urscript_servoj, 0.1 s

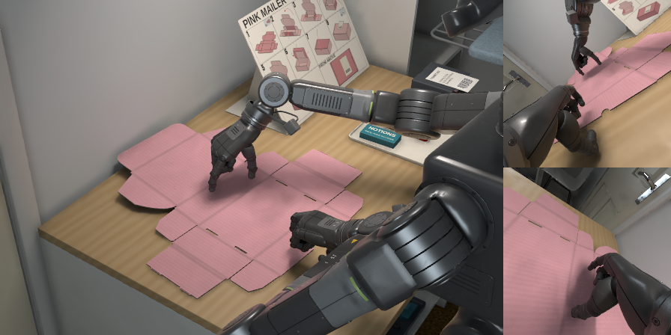R joints 66 12 -53 58 72 -66 -43, 611 -16 37, 5 0 -100, 31 95 2, 57, tips 15 -2 125, 15 96 125, 6 43 74, -10 40 66, -22 39 60. L joints 44 26 -90 130 -21 -103 85, 360 32 21, 38 0 -93, -93 0 -38, 34, tips 15 -13 110, 15 -80 110, 6 -43 75, -10 -40 66, -22 -39 60. Torso joints 239. Base. Camera -301 944 1044, 54 -60 -59, -75 -67 0
servoj([1.1444, 0.2056, -0.9214, 1.0109, 1.2558, -1.1489, -0.7472]) # right
rq_move(104) # right
set_thumb([0.015, -0.002, 0.125]) # right
set_index([0.015, 0.096, 0.125]) # right
set_middle([0.006, 0.043, 0.074]) # right
set_ring([-0.010, 0.040, 0.066]) # right
set_little([-0.022, 0.039, 0.060]) # right
servoj([0.7614, 0.4458, -1.5666, 2.2683, -0.3671, -1.8036, 1.4764]) # left
rq_move(165) # left
set_thumb([0.015, -0.013, 0.110]) # left
set_index([0.015, -0.080, 0.110]) # left
set_middle([0.006, -0.043, 0.075]) # left
set_ring([-0.010, -0.040, 0.066]) # left
set_little([-0.022, -0.039, 0.060]) # left
set_torso([0.239])
set_base([0.000, 0.000, 0.0000])

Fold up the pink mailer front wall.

set_thumb([0.015, -0.001, 0.125]) # right
set_middle([0.006, 0.043, 0.073]) # right
set_little([-0.021, 0.039, 0.059]) # right
set_index([0.015, -0.080, 0.111]) # left
set_middle([0.006, -0.044, 0.075]) # left
set_ring([-0.009, -0.040, 0.066]) # left
set_little([-0.021, -0.039, 0.060]) # left
set_base([0.000, 0.000, 0.0002])
